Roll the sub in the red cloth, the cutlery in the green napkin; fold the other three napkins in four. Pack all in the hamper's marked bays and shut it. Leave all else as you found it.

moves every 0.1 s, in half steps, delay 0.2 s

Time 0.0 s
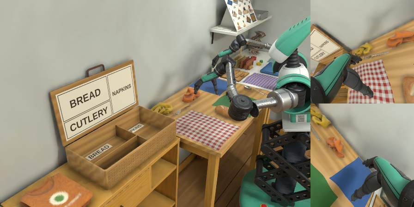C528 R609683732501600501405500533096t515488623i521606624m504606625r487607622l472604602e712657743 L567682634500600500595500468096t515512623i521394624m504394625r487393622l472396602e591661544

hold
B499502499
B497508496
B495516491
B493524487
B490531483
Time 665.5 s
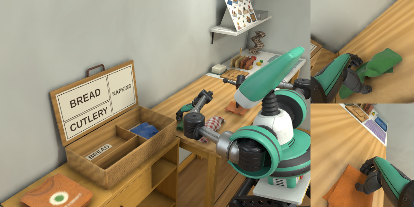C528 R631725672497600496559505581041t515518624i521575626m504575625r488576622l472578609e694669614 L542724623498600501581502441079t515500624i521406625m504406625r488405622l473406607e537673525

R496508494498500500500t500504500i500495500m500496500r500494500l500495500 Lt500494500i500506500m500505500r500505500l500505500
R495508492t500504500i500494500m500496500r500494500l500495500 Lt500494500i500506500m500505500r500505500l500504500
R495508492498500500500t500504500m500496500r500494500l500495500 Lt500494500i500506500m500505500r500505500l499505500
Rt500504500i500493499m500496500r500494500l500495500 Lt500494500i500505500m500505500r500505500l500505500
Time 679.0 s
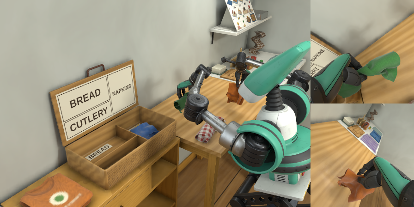C528 R622685661498600500552501586000t515537624i523552626m502549626r487547622l472549609e688659618 L536687620498600501581502441000t515465625i519449626m504451626r488452622l473451609e537648521

hold
hold
R502500498
hold
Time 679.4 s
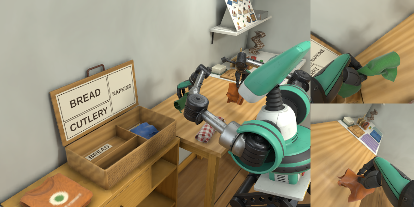C528 R622685661498600500552501586000t515537624i523552626m502549626r487547622l472549609e688659618 L536687620498600501581502441000t515465625i519449626m504451626r488452622l473451609e537648521

hold
R500500500
hold
R502500500
hold
R502498500500502500500
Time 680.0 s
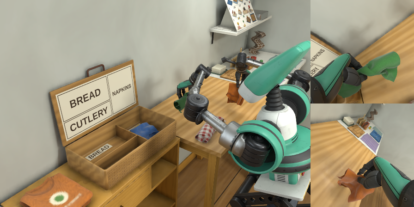C528 R622685661498600500552501585000t515537624i523552626m502549626r487547622l472549609e689659618 L536687620498600501581502441000t515465625i519449626m504451626r488452622l473451609e537648521

hold
hold
hold
R502500498
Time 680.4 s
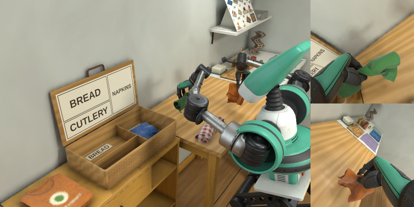C528 R622685661498600500553501585000t515537624i523552626m502549626r487547622l472549609e689659618 L536687620498600501581502441000t515465625i519449626m504451626r488452622l473451609e537648521

hold
R502500500498500500500
R494492498498496500500 L498492496
R483478493500488500500e490500507 L491484493
R475468488502484500500 L485476487
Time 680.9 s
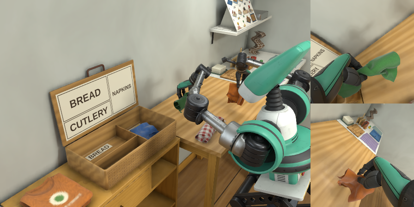C528 R622685660498600499552502585000t515537624i523552626m502549626r487547622l472549609e689659618 L536686620498600501581502441000t515465625i519449626m504451626r488452622l473451609e537648520

R469466486502482500500 L481474483
R465468485500482500500 L478476480
R463470483500482500500 L478478478
R462470479500482500500 L476480474
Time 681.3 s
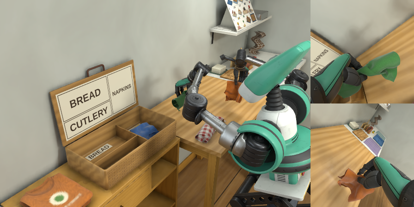C528 R616679658498600499541502591000t515537624i523552626m502549626r487547622l472549609e685659620 L532682616498600501581502441000t515465625i519449626m504451626r488452622l473451609e535646518

R460470477500482500500 L474480472
R458474477500484500500e473482512 L472484470
R454478475502482500500e469486512 L472488468
R452480473500480500500 L469492464
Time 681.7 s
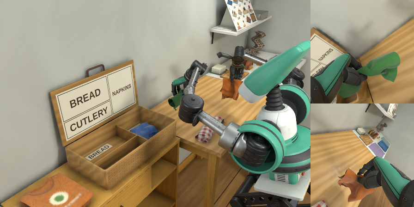C528 R606673653498600499527502596000t515537624i523552626m502549626r487547622l472549609e679656622 L526678610498600501581502441000t515465625i519449626m504451626r488452622l473451609e530645512

R448482472500478500500 L465496460498500498500
R443482468500476502500 L461494455
R437482465502476502500 L456496447e468498448
R433482459502476500500 L451496439e467500438
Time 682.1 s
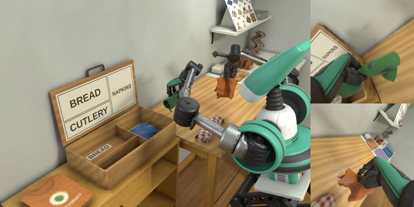C528 R596670648498600499513502599000t516537624i523552626m502549626r487547622l472549609e672654625 L519677603499600501581502441000t515465625i519449626m504451626r488452622l473451609e524646504

R429482457500476500500 L447496436e467504434
R424482453500476500500 L445494432e471504430
R424488453500476500500 L443502428498502498500e473512430
R422482452500474502500 L441490428e478504425
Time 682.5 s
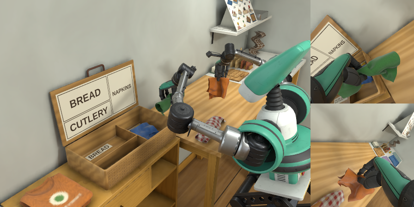C528 R582667640499600499496501600000t516537624i523552626m502549626r487547622l472549609e660651627 L508677590499600501581501441000t515465625i519449626m504451626r488452622l473451609e517647491

R422490450500474502500 L442500424
R422490450502476502500 L444498426
R422490452502476500500 L443496430498500498500
R426492451500476500500 L445498434
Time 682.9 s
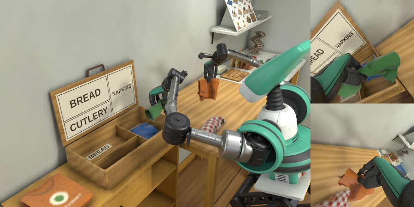C528 R565664630498600499478501598000t516537624i523552626m502549626r487547622l472549609e647647627 L496676575499600501580501440000t515465625i519449626m504451626r488452622l473451609e513648476

R430492451500476502500 L449498436
R434494453500478502500i496486494 L453498439e500504444
R434496453502480502500 L456498443500502498500
R434496451500482502500 L456498443
